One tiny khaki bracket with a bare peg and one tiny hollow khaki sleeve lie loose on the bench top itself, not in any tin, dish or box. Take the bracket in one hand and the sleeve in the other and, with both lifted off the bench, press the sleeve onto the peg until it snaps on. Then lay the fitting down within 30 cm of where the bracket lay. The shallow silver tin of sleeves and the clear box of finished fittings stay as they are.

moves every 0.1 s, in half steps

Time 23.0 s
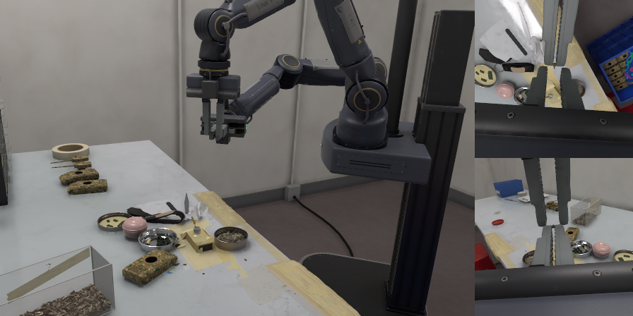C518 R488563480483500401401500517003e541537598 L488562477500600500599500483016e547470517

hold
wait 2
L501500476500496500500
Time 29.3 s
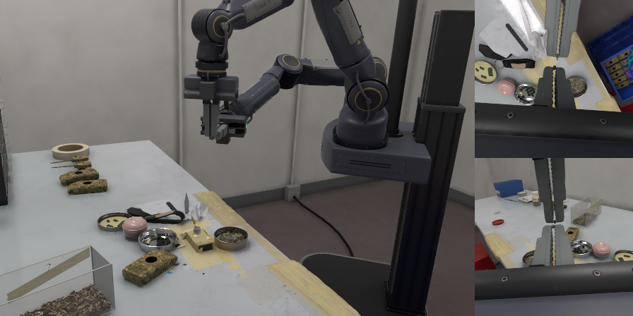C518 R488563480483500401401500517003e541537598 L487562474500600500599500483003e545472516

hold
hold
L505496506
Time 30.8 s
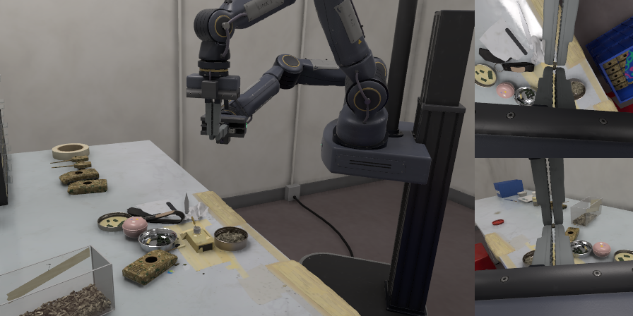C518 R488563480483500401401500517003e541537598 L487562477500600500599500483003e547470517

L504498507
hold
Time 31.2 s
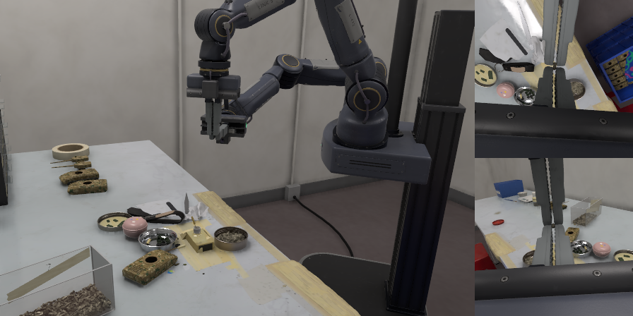C518 R488563480483500401401500517003e541537599 L488562477500600500599500483003e547470517

L502498499
L502498499
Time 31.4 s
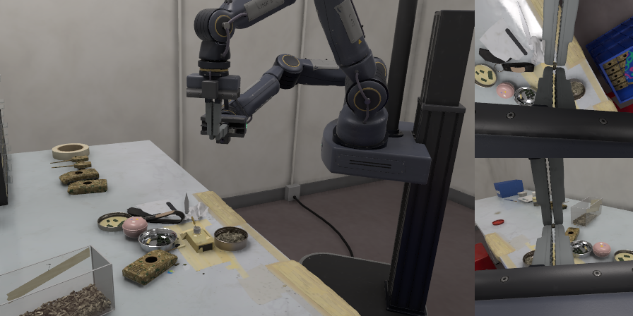C518 R488563480483500401401500517003e541537598 L487562477500600500599500483003e547470517

hold
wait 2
R504498502498500501527
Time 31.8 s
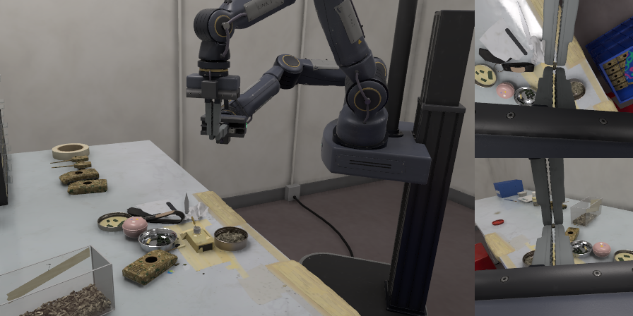C518 R488563479483500401401500517003e541537598 L487562476500600500599500483003e547470517

hold
R504498502500500500500
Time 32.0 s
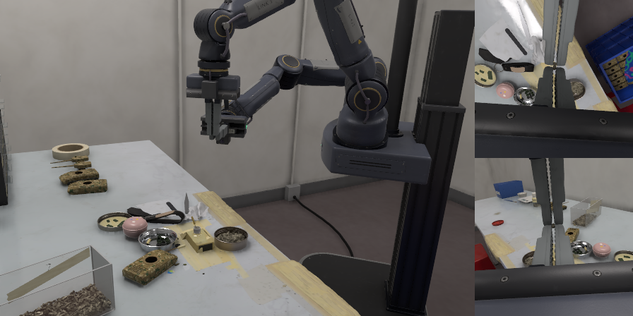C518 R488563479483500401401500517003e541538598 L487562476501600500599499483003e547470517

hold
hold
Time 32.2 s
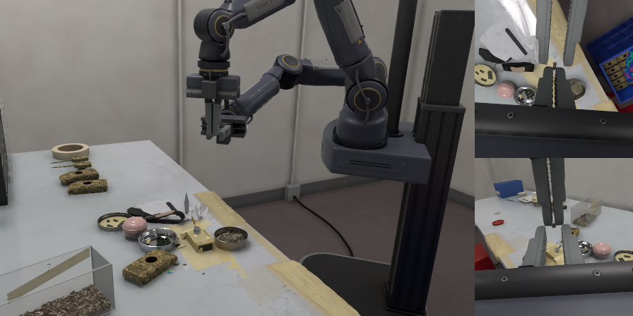C518 R488563479483500401401500517026e541538598 L487562476500600500599500483003e547470517

hold
hold
hold
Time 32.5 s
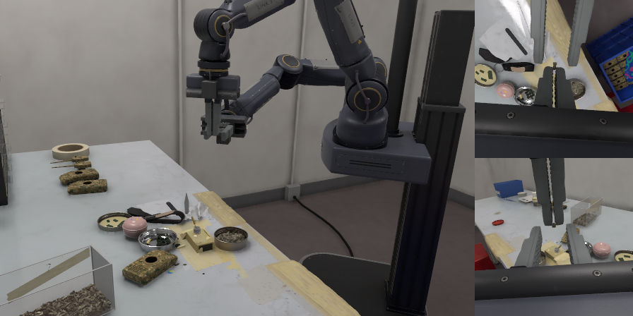C518 R488563479483500401401500517030e541538598 L487562476500600500599500483003e547470517

R505498522 L504504476
R509498542 L507510448
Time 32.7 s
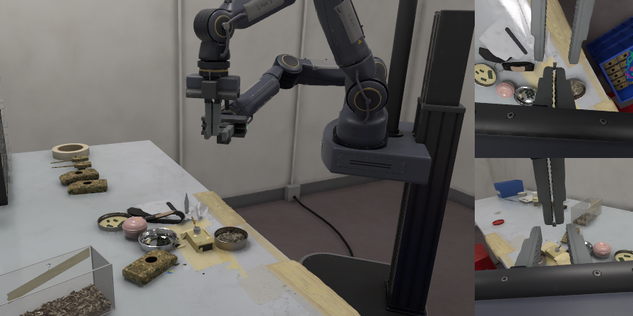C518 R489563481483500401401500517030e540537600 L488562474501600500599500483003e546471516

R510498559 L518526424
R515498565 L530540411
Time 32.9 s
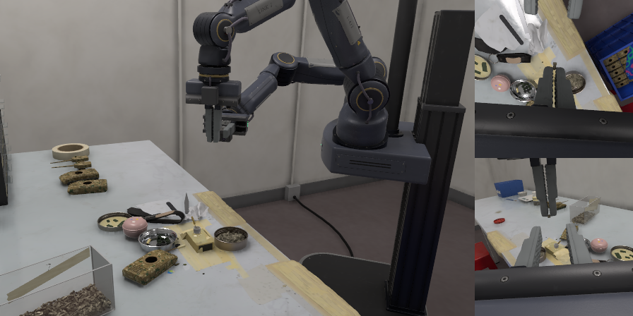C518 R489563487483500401401500517030e537536608 L489565466501600500599499483003e543474513

R513498560 L538546404
R511498545 L538546404
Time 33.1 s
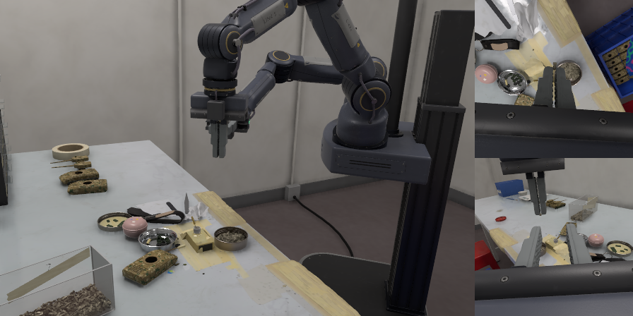C518 R490563494483500401401500517030e536535616 L493570456501600501599499483003e541478508

R507500525 L539548406
L541550405
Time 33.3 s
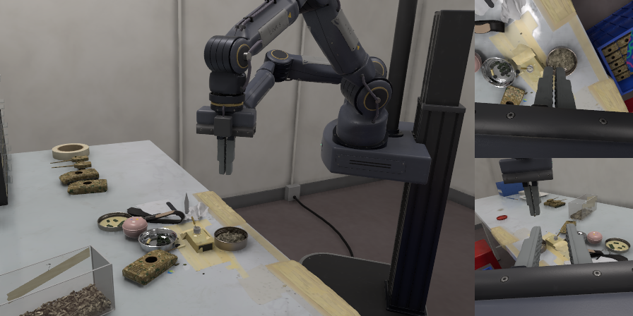C518 R491563497483500401401500517030e535535620 L497576445501600501599499483003e538482502

L538548407
L539548406
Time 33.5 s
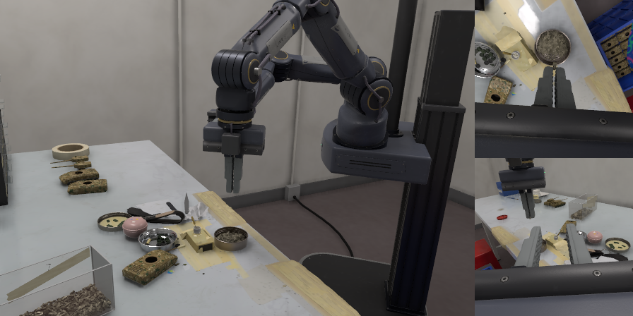C518 R491563497483500401401500517030e535535620 L501581435501600501599499483003e537488495

L539550406
L537554413
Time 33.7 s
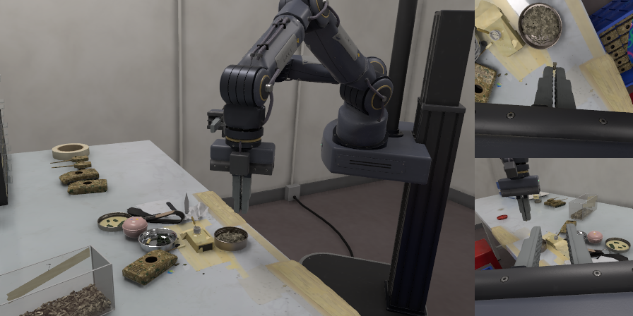C518 R491563497483500401401500517030e535535620 L505587424501600501599499483003e536495488

L530566432
L520574455
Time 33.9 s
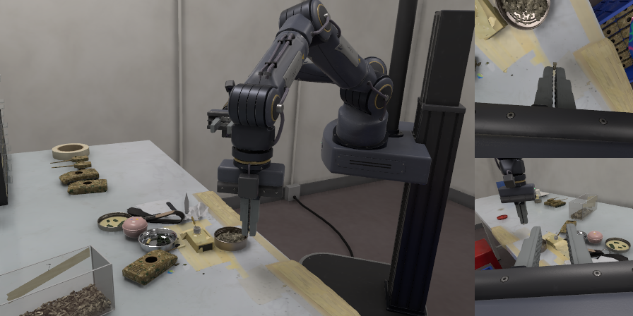C518 R491563497483500401401500517030e535535620 L508594416501600501599500483003e536503482

L509570477
L505556493
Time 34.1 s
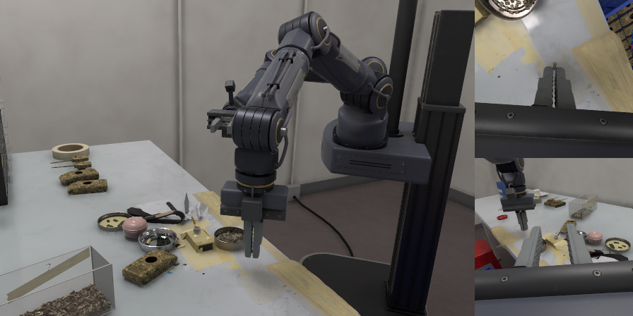C518 R491563497483500401401500517030e535535620 L509602413501600501599500483003e536509478

L503536500
L503520503
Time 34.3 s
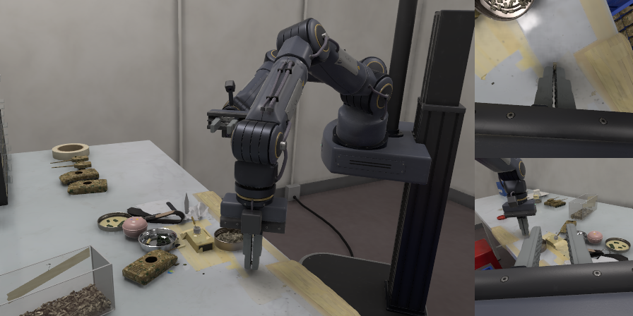C518 R491563497483500401401500517030e535535620 L509607413501600500599500483003e535511478

L501510502
L501504502
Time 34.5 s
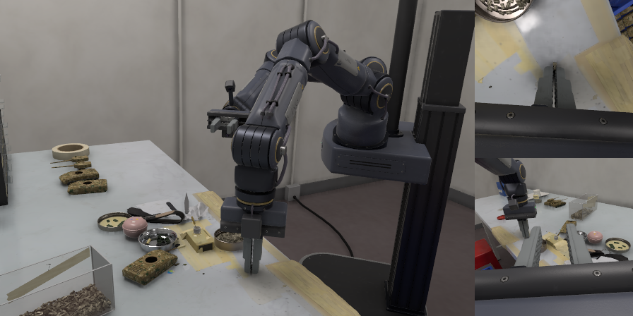C518 R491563497483500401401500517030e535535620 L509609413500600500599500483003e535512477

hold
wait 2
L501498502500500500522
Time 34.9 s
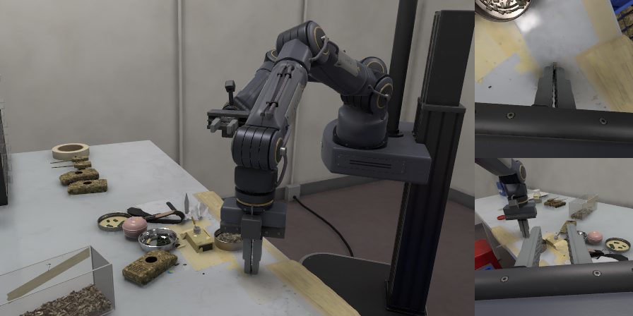C518 R491563497483500401401500517030e535535620 L509609413500600500599500483003e535512477

hold
hold
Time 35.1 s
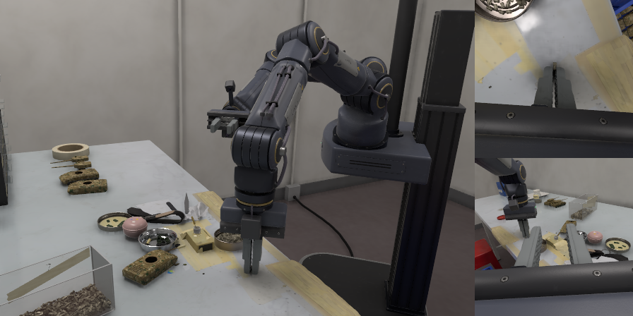C518 R491563497483500401401500517030e535535620 L509609413501600500599499483009e535512477

hold
hold
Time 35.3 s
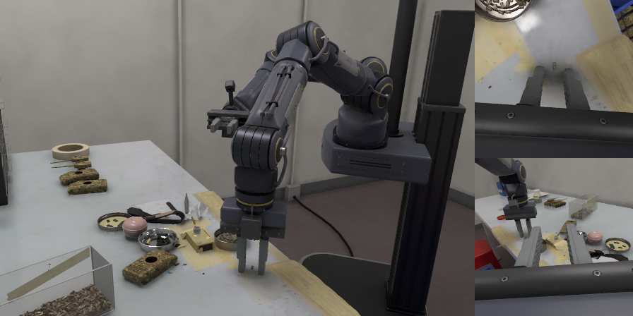C518 R491563497483500401401500517030e535535620 L509609413501600500599500483025e535512477

hold
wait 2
L503486503
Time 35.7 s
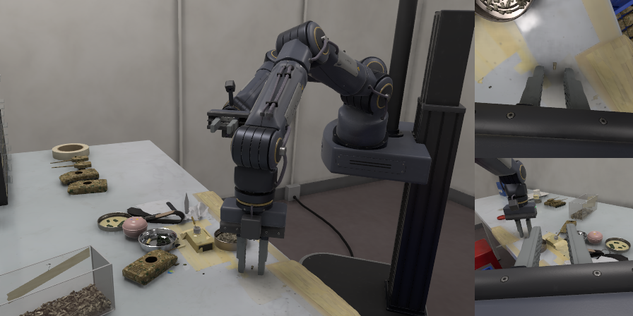C518 R491563497483500401401500517030e535535620 L509609413500600500599500483025e535512477

L503470503
L504444502
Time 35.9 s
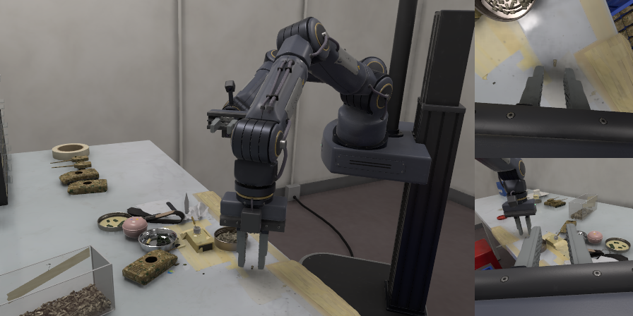C518 R491563497483500401401500517030e535535620 L509605413500600500599500483025e535510478

L505426506
L509420511e506458521
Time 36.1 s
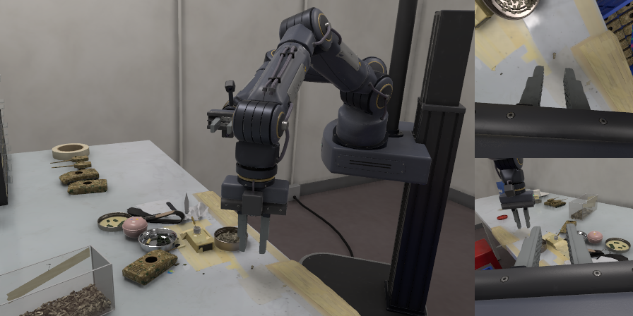C518 R491563497483500401401500517030e535535620 L510596414500600500599500483025e536506480

L511428514
L510444512
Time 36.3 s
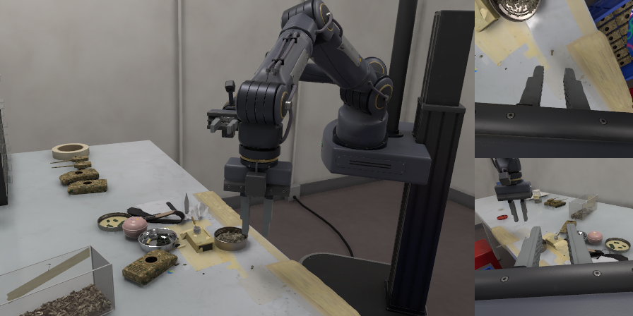C518 R491563497483500401401500517030e535535620 L511589415500600500599500483025e537501482

L509458511
L508478506
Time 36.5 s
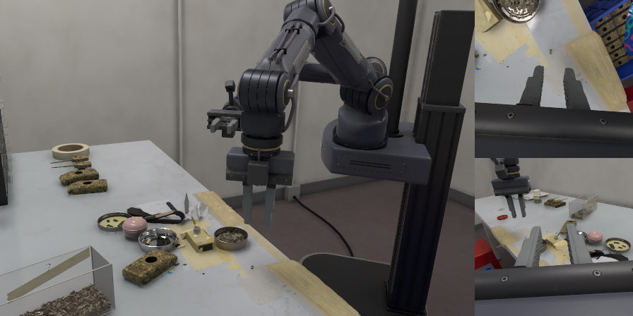C518 R491563497483500401401500517030e535535620 L511585416500600500599500483025e538498484

L503492503
L501498502
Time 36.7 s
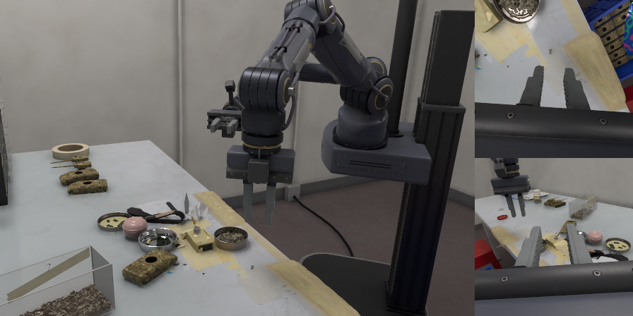C518 R491563497483500401401500517030e535535620 L511585416500600500599500483025e539497484

hold
hold
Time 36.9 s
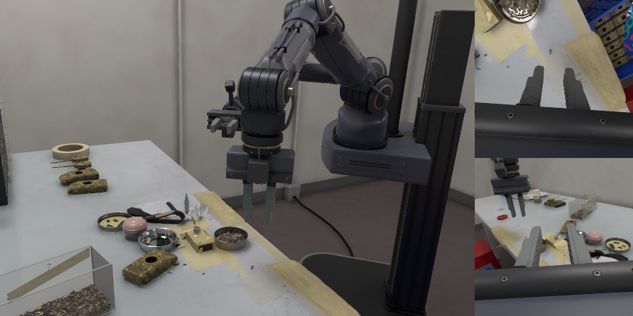C518 R491563497483500401401500517030e535535620 L511585416501600500599500483025e539497484

hold
hold
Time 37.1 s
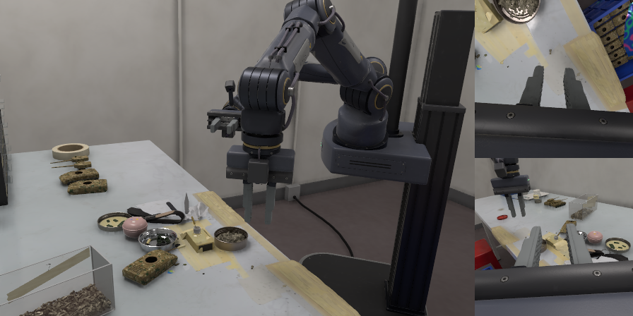C518 R491563497483500401401500517030e535535620 L511585416501600500599500483025e539497484

hold
hold
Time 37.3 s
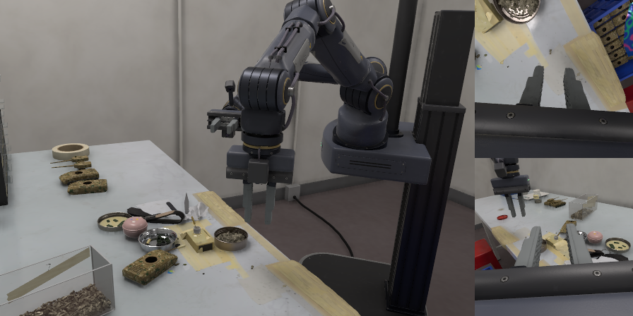C518 R491563497483500401401500517030e535535620 L511585416500600500599500483025e539497484

hold
hold
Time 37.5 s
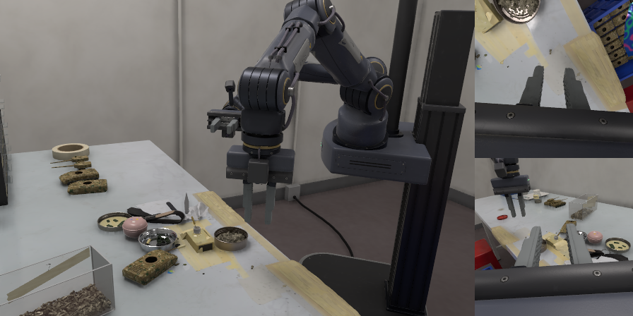C518 R491563497483500401401500517030e535535620 L511585416500600500599500483025e539497484

done
